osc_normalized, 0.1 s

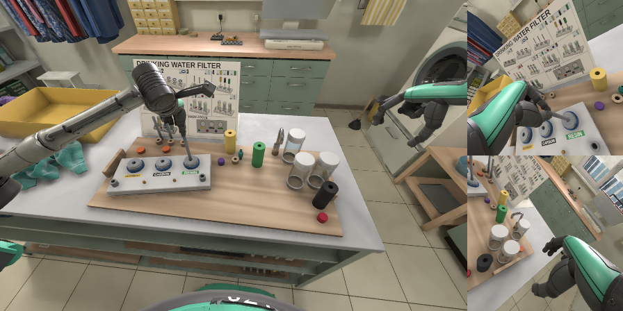R 471 -327 1122, 2 1 -100, 86 51 2, 68, tips 15 5 124, 24 89 125, 6 89 125, -10 40 66, -22 39 60. L 498 216 1045, 2 0 -100, -94 -35 -1, 0, tips 14 -40 125, 17 -51 125, 7 -43 69, -10 -40 62, -21 -39 56. Base. Head 7 45. Camera 98 9 1392, 67 9 -73, 12 -99 -1

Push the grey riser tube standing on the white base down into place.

[0.000, 0.000, 0.000, 0.000, 0.000, 0.000, -0.42, 0.000, 0.000, 0.000, 0.000, 0.000, 0.000, 0.000, 0.000, 0.000, 0.000, 0.000, 0.000, 0.000, 0.000, 0.000, 0.002, -0.002, -0.011, 0.000, 0.000, 0.000, 1.00, 0.000, 0.000, 0.000, 0.000, 0.000, 0.000, 0.000, 0.000, 0.000, 0.000, 0.000, 0.000, 0.000, 0.000, 0.000, 0.000, 0.000, 0.000, 0.000, 0.000]
